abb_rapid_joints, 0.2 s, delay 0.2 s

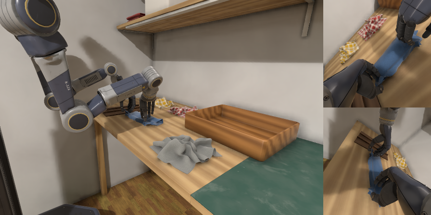R joints -27 22 31 90 26 -95 -66, 471 -72 801, 1 4 -100, 37 93 4, 24, tips 15 27 124, 21 66 125, 4 67 125, -12 67 121, -28 69 109. L joints -10 15 -5 100 -2 -90 7, 459 107 796, -21 3 -98, -97 13 21, 24, tips 15 -27 124, 21 -66 125, 4 -67 125, -12 -67 122, -28 -69 109. Torso joints 554. Base. Camera 74 -766 1070, 56 78 -27, 81 -58 1
T_ROB_R: MoveAbsJ [-26.8,22.1,30.9,90.0,25.9,-95.0,-66.0], vmax, fine, tool0;
T_ROB_R: g_MoveTo 24.3;
T_ROB_R: Set_thumb [15.0,27.2,124.0];
T_ROB_R: Set_index [21.2,66.4,125.4];
T_ROB_R: Set_middle [4.1,66.7,125.1];
T_ROB_R: Set_ring [-12.3,66.7,121.4];
T_ROB_R: Set_little [-27.7,68.9,109.1];
T_ROB_L: MoveAbsJ [-10.3,14.8,-4.5,100.2,-1.8,-90.0,6.8], vmax, fine, tool0;
T_ROB_L: g_MoveTo 24.4;
T_ROB_L: Set_thumb [14.9,-27.1,124.2];
T_ROB_L: Set_index [20.9,-66.0,125.0];
T_ROB_L: Set_middle [3.9,-66.9,125.2];
T_ROB_L: Set_ring [-12.5,-67.0,121.6];
T_ROB_L: Set_little [-27.7,-69.2,109.0];
Set_torso [553.6];
Set_base [0.0,0.0,0.0];

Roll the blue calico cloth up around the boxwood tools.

T_ROB_R: MoveAbsJ [-30.3,19.1,33.7,93.9,26.5,-95.4,-65.2], vmax, fine, tool0;
T_ROB_R: Set_thumb [14.9,27.3,124.0];
T_ROB_R: Set_index [21.2,66.3,125.4];
T_ROB_R: Set_middle [4.1,66.6,125.1];
T_ROB_R: Set_ring [-12.8,67.0,121.1];
T_ROB_R: Set_little [-27.7,69.0,109.1];
T_ROB_L: MoveAbsJ [-10.6,12.0,-4.8,103.0,-2.2,-90.2,7.3], vmax, fine, tool0;
T_ROB_L: Set_thumb [14.6,-26.7,124.5];
T_ROB_L: Set_middle [4.1,-67.6,124.8];
T_ROB_L: Set_ring [-12.5,-66.5,122.0];
T_ROB_L: Set_little [-28.0,-68.9,109.8];
Set_base [0.1,-0.2,0.0];
